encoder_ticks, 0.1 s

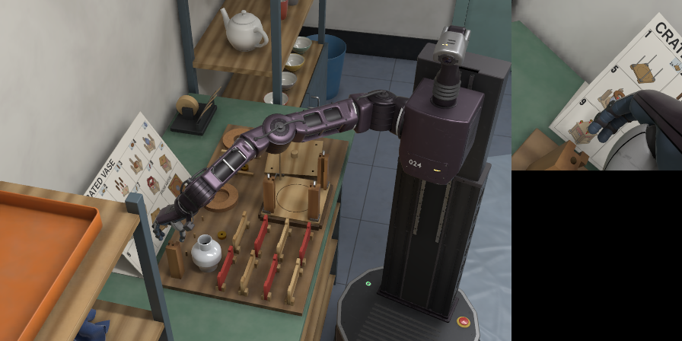R joints 98 43 -125 35 82 -65 74, 593 -531 169, -1 1 -100, 25 -97 -1, 44, tips 12 11 104, 20 68 105, 6 68 105, -8 34 55, -18 33 50. Torso joints 681. Base. Camera 1483 306 1468, -63 -40 -67, -50 86 -4
3163,2542,627,2449,2978,1309,2894,44,12,11,104,20,68,105,6,68,105,-8,34,55,-18,33,50,681,0,0,2048

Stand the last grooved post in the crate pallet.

3152,2537,629,2443,2975,1319,2900,44,12,11,104,20,68,105,6,68,105,-8,34,56,-18,33,50,681,0,0,2048
